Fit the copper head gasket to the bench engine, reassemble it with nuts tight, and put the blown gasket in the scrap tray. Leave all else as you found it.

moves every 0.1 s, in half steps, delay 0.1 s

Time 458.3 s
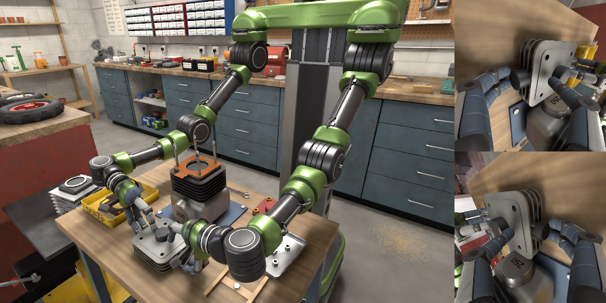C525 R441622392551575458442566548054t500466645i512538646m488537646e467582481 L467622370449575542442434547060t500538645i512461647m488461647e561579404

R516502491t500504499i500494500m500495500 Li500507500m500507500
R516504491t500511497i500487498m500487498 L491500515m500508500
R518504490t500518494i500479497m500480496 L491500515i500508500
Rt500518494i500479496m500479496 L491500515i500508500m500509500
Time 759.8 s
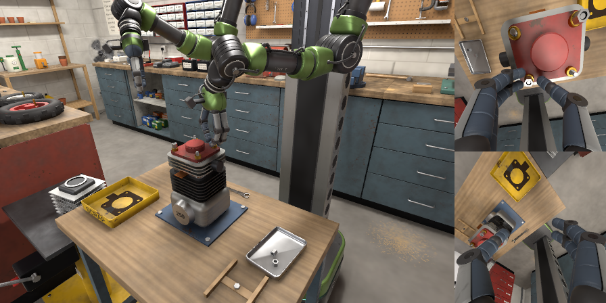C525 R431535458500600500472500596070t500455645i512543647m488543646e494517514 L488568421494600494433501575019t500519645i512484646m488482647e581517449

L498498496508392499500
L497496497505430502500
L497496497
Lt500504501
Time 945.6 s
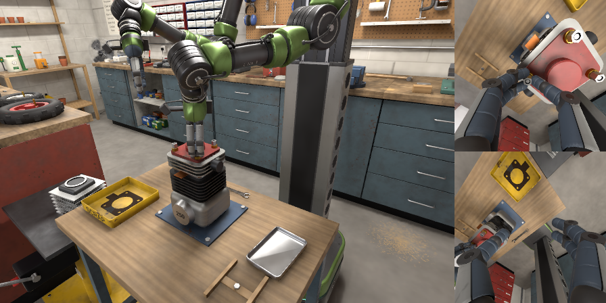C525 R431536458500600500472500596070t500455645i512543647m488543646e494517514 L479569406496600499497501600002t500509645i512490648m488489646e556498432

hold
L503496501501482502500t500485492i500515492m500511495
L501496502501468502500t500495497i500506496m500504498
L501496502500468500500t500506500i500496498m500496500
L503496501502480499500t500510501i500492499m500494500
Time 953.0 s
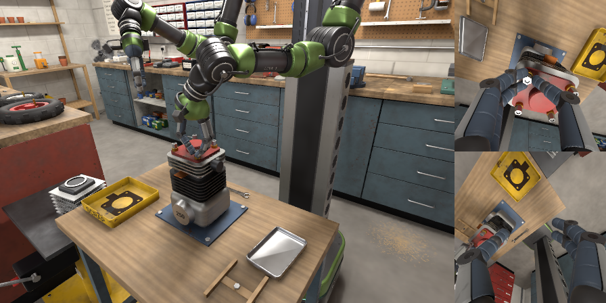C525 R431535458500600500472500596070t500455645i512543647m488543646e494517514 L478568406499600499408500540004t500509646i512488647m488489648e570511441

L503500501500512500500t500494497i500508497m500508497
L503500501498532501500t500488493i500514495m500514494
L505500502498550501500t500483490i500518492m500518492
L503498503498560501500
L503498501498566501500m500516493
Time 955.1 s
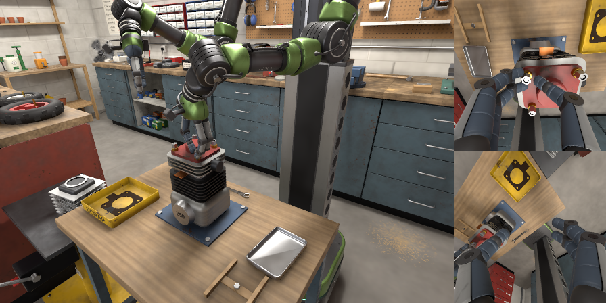C525 R431536458500600500472500596070t500455645i512543647m488543646e494517514 L478569406498600498431500572014t500516645i512480647m488487645e566508438

Lt500502501m500492501
L504498500i500502500m500500501
Lm500503501
Li500501500m500504500
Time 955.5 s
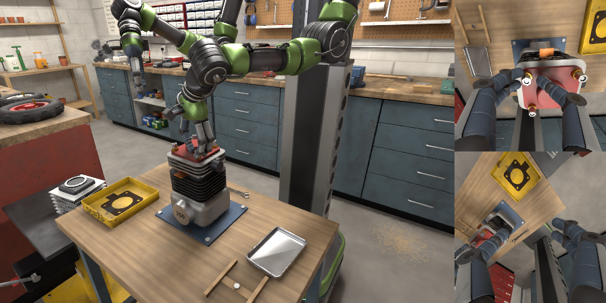C525 R431536458500600500472500596070t500455645i512543647m488543646e494517514 L478568406498600498430500572022t500519646i512481647m488479647e566508438

L500484504500498500500
L493460509500494500500
L476432521498486501500
L455412538499474503500
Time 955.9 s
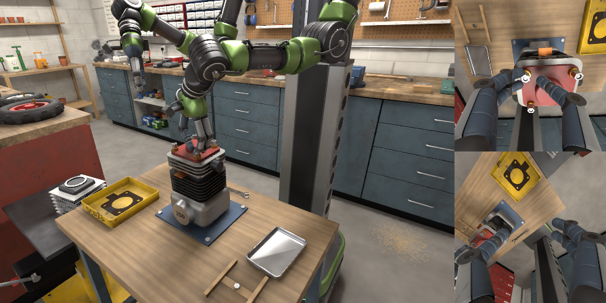C525 R431536458500600500472500596070t500455645i512543647m488543646e494517514 L477565407498600498429500571020t500519646i512482647m488482647e566508438

L437404552499464503500
L430400560499458503500
L434410556499460503500
L447426544499468503500
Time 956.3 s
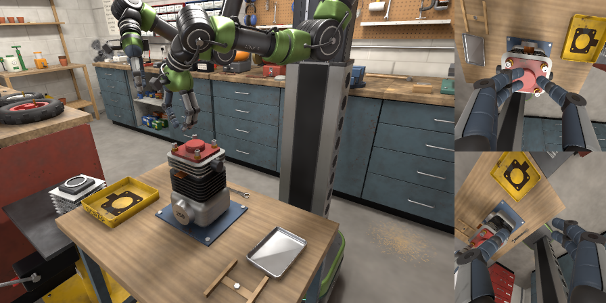C525 R431535458500600500472500596070t500455645i512543647m488543646e494517514 L467550414498600497417500556020t500519646i512482647m488482647e562506441

L467452529498478501500
L483472516
hold
hold
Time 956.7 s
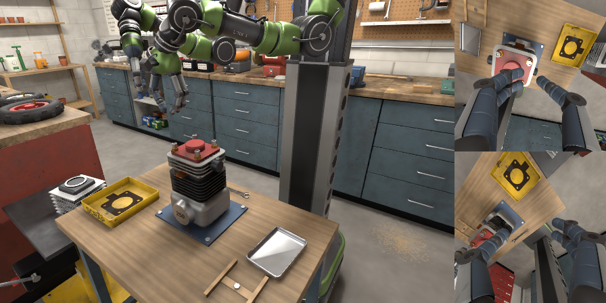C525 R431536458500600500472500596070t500455645i512543647m488543646e494517514 L461542419498600495411500545020t500519646i512482647m488482647e558504444

hold
hold
hold
R503508501e497508497 L503508501e497506497
R503524501e497524497 L503524501e497522497
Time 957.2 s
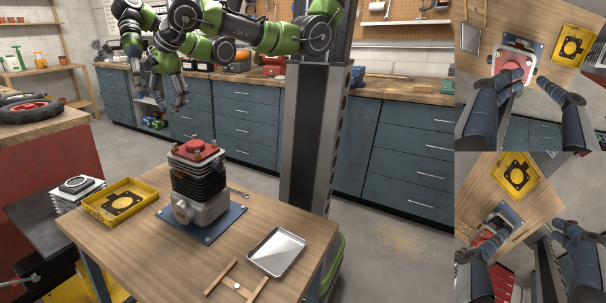C525 R431536458500600500472500596070t500455645i512543647m488543646e494517514 L461542419498600495411500545020t500519646i512482647m488482647e557504444

R504544500e497542499 L504544500e499540498
R504558500e500552500 L504560498e499552498
R504564500e500556500 L504564498e499554498
R503562501e500556500 L502562499e499554498
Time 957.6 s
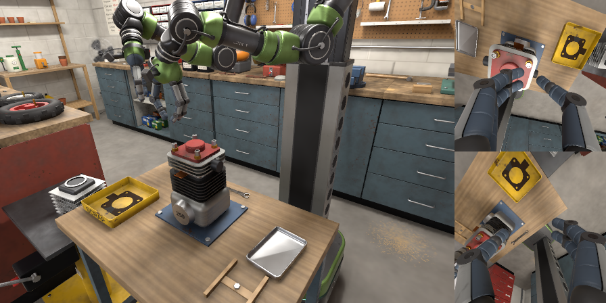C525 R431543458500600500472500596070t500455645i512543647m488543646e494522514 L461550419498600495411500545020t500519646i512482647m488482647e557509444

R503554501e497554499 L503554501e497554499
R503548501e495554498 L503548501e497554499
R504536500e491550495 L503536503e497550497
hold
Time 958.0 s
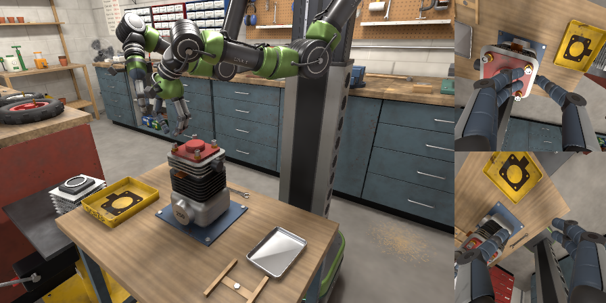C525 R431552458500600500472500596070t500455645i512543647m488543646e495531514 L461559419498600495411500545020t500519646i512482647m488482647e558518444

L503506501
hold
hold
R503500501 L504512498502500499500
L504524498
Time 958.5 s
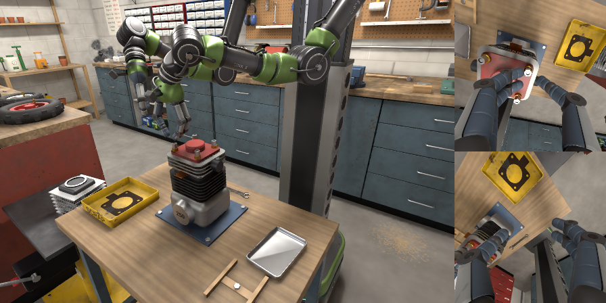C525 R431554458500600500472500596070t500455645i512543647m488543646e494535514 L461561419498600495411500545020t500519646i512482647m488482647e557522444

L504532498
L504530498
L504526500
L504522500
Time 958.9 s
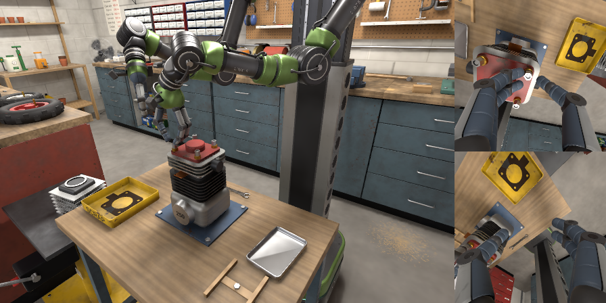C525 R431554458500600500472500596070t500455645i512543647m488543646e494535514 L461565419498600496411500545020t500519646i512482647m488482647e558523444

L503514501
hold
hold
hold
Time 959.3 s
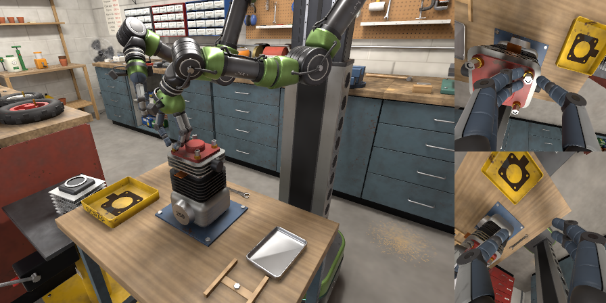C525 R431554458500600500472500596070t500455645i512543647m488543646e494535514 L461568419498600496411500545020t500519646i512482647m488482647e558523444

hold
hold
hold
hold
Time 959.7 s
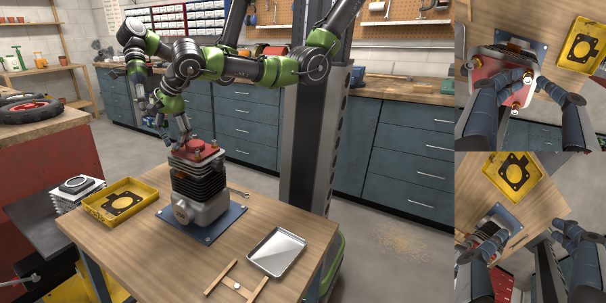C525 R431554458500600500472500596070t500455645i512543647m488543646e494535514 L461568419498600496411500545020t500519646i512482647m488482647e558523444

hold
hold
hold
hold
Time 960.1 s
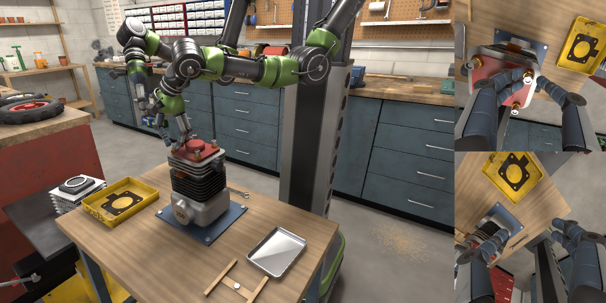C525 R431554458500600500472500596070t500455645i512543647m488543646e494535514 L461568419498600496411500545020t500519646i512482647m488482647e558523444

hold
hold
hold
L505500502497546503500
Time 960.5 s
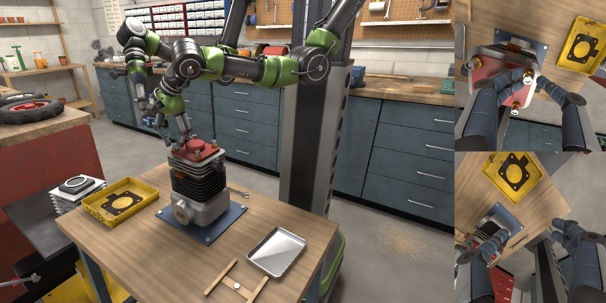C525 R431554458500600500472500596070t500455645i512543647m488543646e494535514 L461568419498600496411500545020t500519646i512482647m488482647e558523444

L505500502496588506500
L503498503496588506500
L503496501498556505500
hold
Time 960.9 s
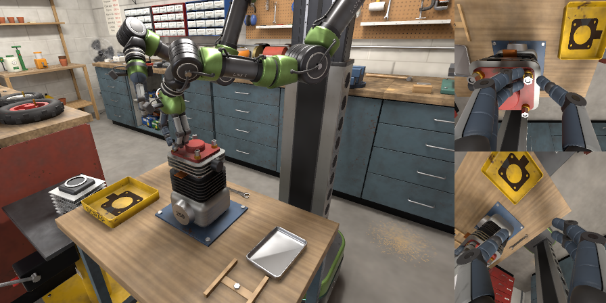C525 R431554458500600500472500596070t500455645i512543647m488543646e494535514 L461568419495600495430500572019t500519646i512482647m488483646e556521442

hold
L503498501
hold
Lt500494500i500506500m500505500
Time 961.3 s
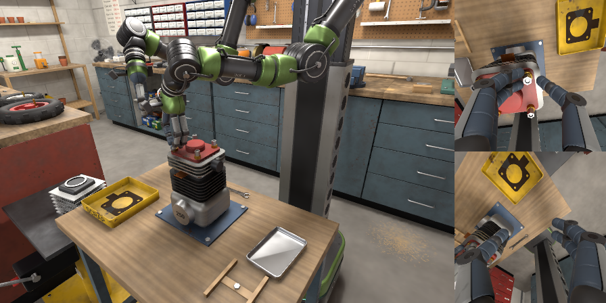C525 R431554458500600500472500596070t500455645i512543647m488543646e494535514 L461568419493600496438499578020t500519646i512482647m488482646e555520441

hold
Lt500494500i500506500m500505500
Lt500494500i500506500m500505500
L503500501t500494500i500506500m500505500
